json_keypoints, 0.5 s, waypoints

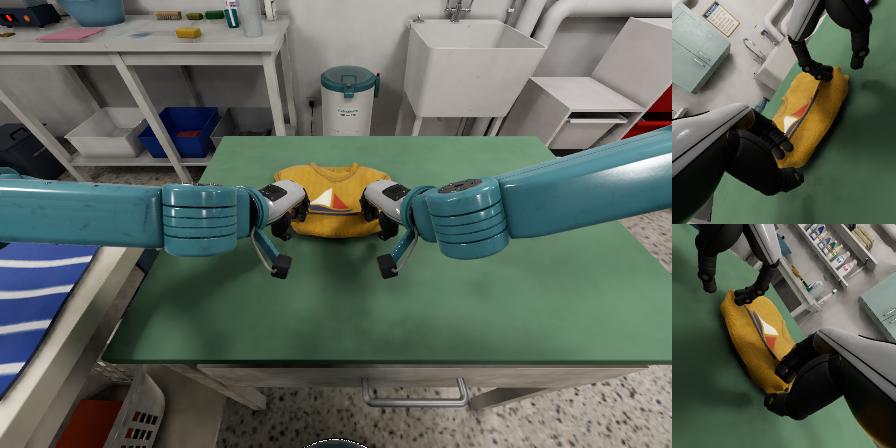R 525 -75 857, 26 0 -97, 87 43 24, 26, tips 15 26 124, 21 68 125, 4 67 125. L 524 79 857, 26 0 -97, -88 42 -24, 26, tips 15 -26 124, 21 -67 126, 4 -67 125. Base. Head 0 49. Camera 211 0 1215, 66 0 -75, 0 -100 0
{"right": {"points": [494.0, -75.1, 973.1, 505.1, -85.0, 851.8, 545.6, -65.4, 862.7], "thumb": [15.2, 26.0, 124.1], "index": [21.0, 67.5, 125.0], "middle": [4.1, 67.1, 124.9]}, "left": {"points": [493.3, 79.7, 973.0, 503.9, 89.2, 851.6, 544.6, 69.7, 862.5], "thumb": [14.9, -25.9, 124.4], "index": [20.9, -67.4, 125.7], "middle": [3.9, -67.4, 125.4]}, "base": [0.0, 0.0, 0.000], "head": [0.001, 0.849]}

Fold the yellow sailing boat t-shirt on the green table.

{"right": {"points": [524.8, -99.6, 1053.2, 504.5, -109.6, 933.1, 546.8, -89.7, 933.4], "thumb": [15.4, 26.1, 124.1], "index": [21.0, 67.4, 124.9], "middle": [4.0, 67.0, 124.9]}, "left": {"points": [525.1, 104.0, 1052.9, 503.6, 113.8, 933.0, 546.0, 93.7, 932.9], "thumb": [14.9, -25.8, 124.4], "index": [21.0, -67.5, 125.8], "middle": [3.9, -67.8, 124.8]}, "base": [-0.1, -0.2, 0.000], "head": [0.003, 0.850]}
